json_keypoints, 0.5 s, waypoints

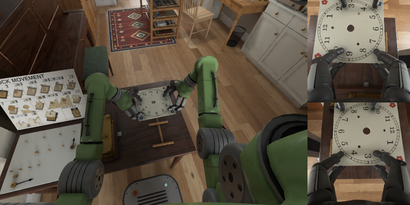R 478 -186 168, -1 52 -86, 100 1 0, 70, tips 18 -43 147, 18 43 146, -18 43 147, -18 -43 147. L 476 -18 167, 0 -52 -85, -100 -1 0, 70, tips 18 43 147, 18 -43 147, -18 -43 147, -18 43 147. Base. Camera 103 -15 751, 55 -12 -82, -21 -98 0
{"right": {"points": [479.3, -248.1, 270.8, 433.3, -186.6, 168.2, 523.4, -185.7, 168.0], "thumb": [18.2, -43.0, 146.9], "index": [18.4, 43.2, 146.4], "middle": [-18.4, 42.8, 146.9], "ring": [-18.4, -43.4, 147.1]}, "left": {"points": [475.4, 44.6, 269.8, 430.9, -18.2, 167.3, 521.0, -17.3, 167.3], "thumb": [18.1, 43.0, 146.9], "index": [18.4, -43.1, 146.8], "middle": [-18.4, -43.1, 146.9], "ring": [-18.4, 42.9, 146.6]}, "base": [0.0, 0.0, 0.000]}

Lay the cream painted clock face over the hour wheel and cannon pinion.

{"right": {"points": [480.3, -244.0, 271.4, 435.9, -182.0, 168.9, 523.2, -180.6, 169.1], "thumb": [19.2, -41.9, 146.9], "index": [18.4, 41.2, 147.5], "middle": [-18.4, 43.9, 147.1], "ring": [-18.4, -42.8, 147.2]}, "left": {"points": [475.5, 39.1, 271.1, 430.6, -23.9, 168.9, 521.0, -24.0, 169.1], "thumb": [18.2, 44.0, 145.9], "index": [18.4, -42.4, 146.9], "middle": [-18.4, -42.7, 146.7], "ring": [-18.4, 42.9, 145.8]}, "base": [-14.4, 9.0, 0.001]}
